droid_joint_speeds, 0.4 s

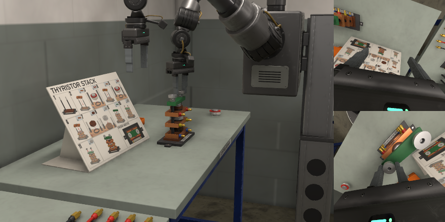R joints 128 -2 -128 119 -40 18 -122, 413 -45 190, 0 0 -100, 54 84 0, 32. L joints 143 39 -129 118 -70 34 161, 449 311 328, 0 0 -100, 0 100 0, 110. Torso joints 747. Base. Camera -77 1574 487, 31 -92 -22, -95 -32 0

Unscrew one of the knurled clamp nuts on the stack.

[0.06, -0.04, -0.09, 0.00, 0.12, 0.01, -1.37, 0.78, 0.00, 0.00, 0.00, 0.00, 0.00, 0.00, 0.00, 0.00, 0.000, 0.000, 0.000, 0.000]
